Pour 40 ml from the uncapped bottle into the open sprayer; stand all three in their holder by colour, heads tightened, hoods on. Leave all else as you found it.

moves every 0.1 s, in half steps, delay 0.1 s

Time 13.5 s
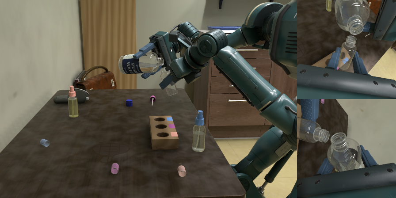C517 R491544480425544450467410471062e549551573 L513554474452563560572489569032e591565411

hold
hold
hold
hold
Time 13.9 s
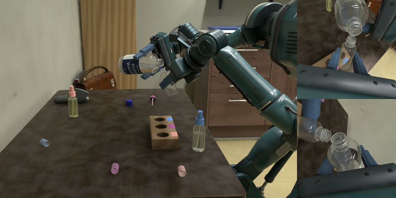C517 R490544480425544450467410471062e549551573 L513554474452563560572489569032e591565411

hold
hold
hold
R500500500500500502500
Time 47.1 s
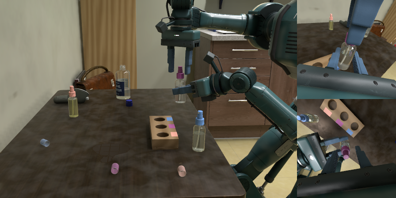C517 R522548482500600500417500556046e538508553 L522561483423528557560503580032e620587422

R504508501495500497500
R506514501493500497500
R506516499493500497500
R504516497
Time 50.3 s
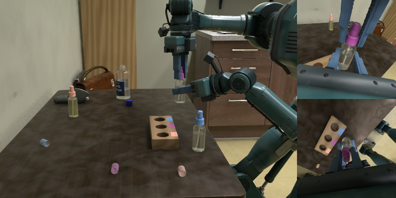C517 R523552482503600495571502570023e538510556 L522561483423528557561503579032e620587422

R498500500503608495500
R500502500503608495500e500492500
R500502502504606497500
R500502502504606497500
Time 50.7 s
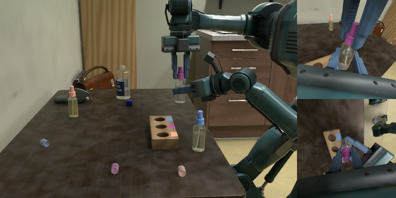C517 R523552481504600495600496502023e538510556 L522561483423528558561503579032e620587422

R500502502504608497500
R500502502503608495500e502490502
R500502502503608495500 L500500498e494504503
R500500502504606497500 Le496500503
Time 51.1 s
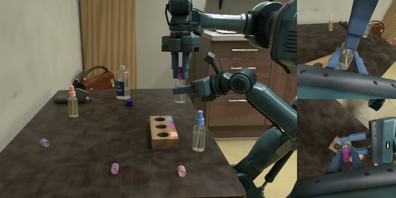C517 R523552481503600494573494432023e538509557 L523561483423527558561503579032e621587422

R500500502504608497500
R500504502503608495500
R500502502503606495500
R500500502503606495500
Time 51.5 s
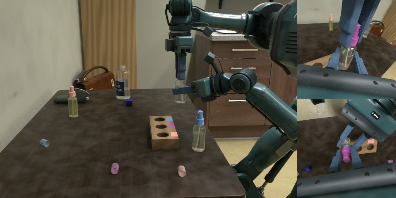C517 R523552481503600494496494400023e538507557 L522561483423527558561503580032e620587422

R502500502505608495500
R500502502505608495500
R500502502503606495500
R502502502503604495500e502486500
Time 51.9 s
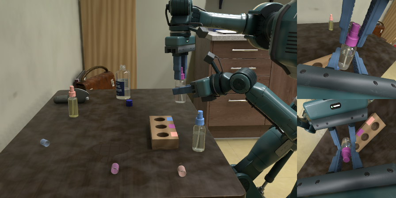C517 R523552481503600494434497425023e538507557 L523561483423527558561502580032e620587422

R502502502503598495500
R502500502503580495500
R500500502504554497500
R500502502502528498500
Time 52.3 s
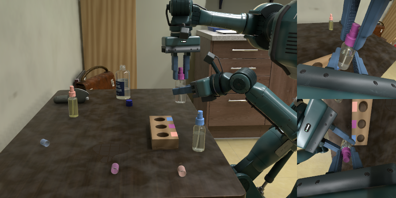C517 R523552482502600494402501482023e539505557 L523561483423528558561502580032e620587422

R500502500502510500500
R500502502502502500500
hold
hold
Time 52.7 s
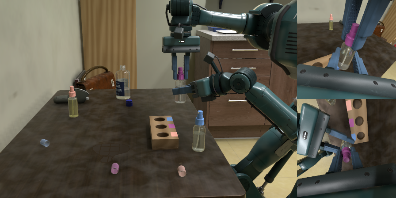C517 R523552481502600494400502495023e539505557 L522561483423528558560502580032e620587422

hold
hold
R500500500502500500514
hold
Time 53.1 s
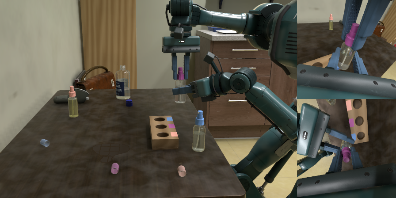C517 R523552482502600494400502495023e539505557 L522561483423528558560502580032e620587422

hold
hold
R500500500500496500500
R500500500500480500500
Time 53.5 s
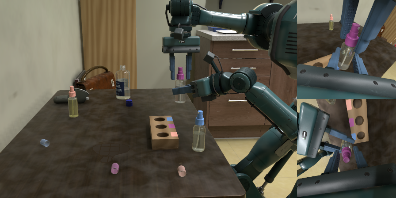C517 R523552482502600495400502495037e539505557 L522560483423528557560503580032e620587422

R500500500500460502500
R500500500499432504500
R502500500499410504500
R500500500499398504500e500500500
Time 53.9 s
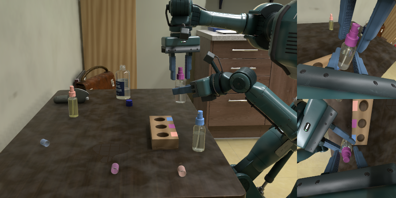C517 R523552482502600495405501468037e539506557 L522561483423528557560503580032e620587422

R500500498499394504500
R500498500497392505500
R500500500497392505500
R500500500499392506500
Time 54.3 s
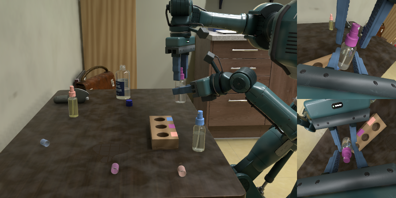C517 R523552482503600495453497412037e539507557 L522561483423528557560503580032e620587422

R500500500499392506500e500498498
R500500500499392504500
R500500500499392504500
R500502500499392504500
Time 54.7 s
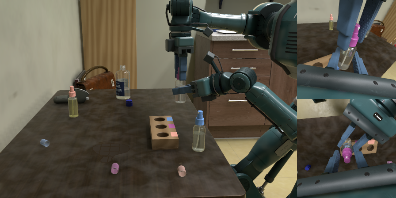C517 R523552482503600495527494404037e538508557 L522560483423528557560503580032e620587422

R500500500499392506500
R500498500499392506500e500500500
R500500500499394504500
R500500500499396504500
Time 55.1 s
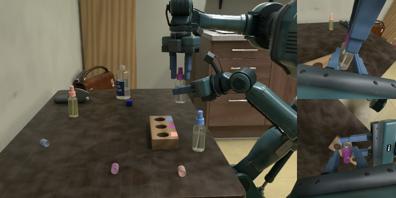C517 R523552482502600495587496450037e538509556 L522561483423528557560503580032e620587422

R500500500499402504500
R500500500499422504500
R500500500498446502477e500498500
R500500500498474502500
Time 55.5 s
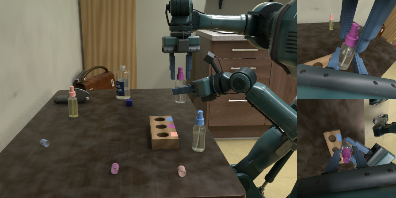C517 R523553482503600495599498515037e538510556 L522561483423528557560503580032e620587422

hold
R500500500500500500500
hold
hold
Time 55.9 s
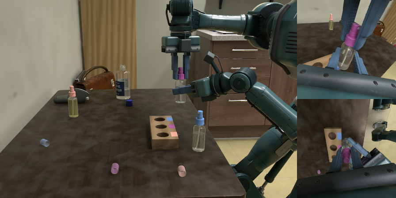C517 R523552482502600495596499526023e538510557 L522561483423528557560503580032e620587422

hold
hold
hold
hold
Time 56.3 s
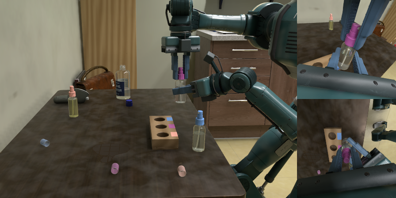C517 R523552482502600495597499526023e538510557 L522561483423528557560503580032e620587422

hold
R502500500502516498500
R502500500502538498500
R500502500501566496500
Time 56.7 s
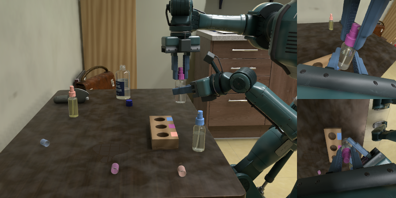C517 R523552482502600495597499522023e538510556 L523561483423528557560502580032e620587422

R500502500501588496500
R500502500501602496500e500494502
R500500500501604496500
R500502500501606496500
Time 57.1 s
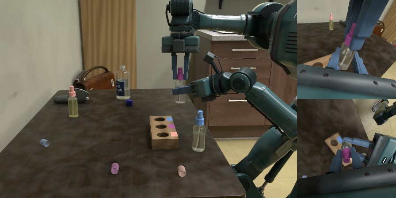C517 R523553482502600495594496466023e538509556 L522561483423528557560503580032e620587422

R500502500501606496500e500496502
R498502500501606496500
R500500500501608496500
R498502500501610496500e500494500
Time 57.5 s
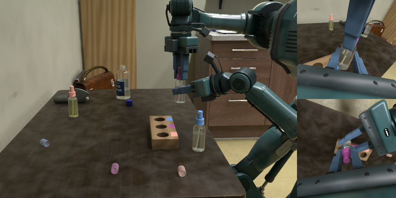C517 R524552482503600495545494411023e538508556 L522561483423528557560503580032e621586422

R498502500501608496500 Le496504501
R498502502501606496500
R498502502504598497500e502488502 L500498498500500500500
R498500500504580499500 L500496498
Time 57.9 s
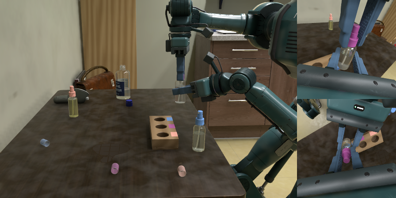C517 R524553482504600494462496407023e538507557 L522561483424528558561503579032e620587422

R498502500502558500500
R500502500500532498500
hold
hold
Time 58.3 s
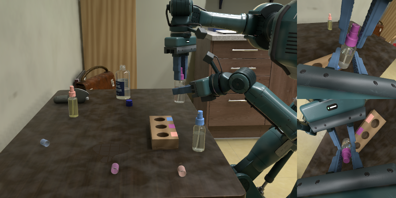C517 R523553482502600495435498424023e539506557 L523561483424528559562503578031e619587421

hold
L500500498
hold
L500500498500496500527
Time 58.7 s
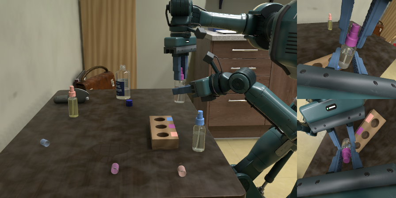C517 R523553482502600495434498425023e539506557 L523561483424528559562503578031e620587421

hold
hold
hold
hold
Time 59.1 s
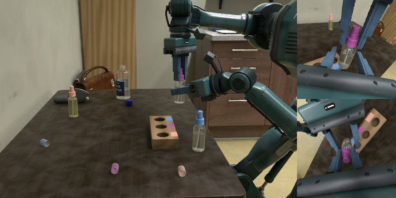C517 R523553482503600495433498426023e539507557 L522560483423528558561503579055e620587422

hold
L502500500
L509496495
R500498500500496500500 L518492485
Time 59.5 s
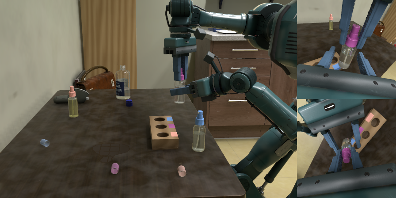C517 R523553482503600495433498426023e539507557 L523561483423528558561503579058e620587422

R502498500500482500500 L531482475
R502498500500464500500 L538474470
R500500500500440500500 L536468472
R500500502502420500500 L525470480
